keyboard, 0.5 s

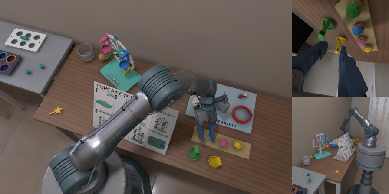R 277 1031 283, 17 73 -66, 94 9 33, 36. Base. Camera 1161, -3 90 43, 100 3 0

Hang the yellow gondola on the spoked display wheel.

> d26 f11 s49 k1 e8 l3
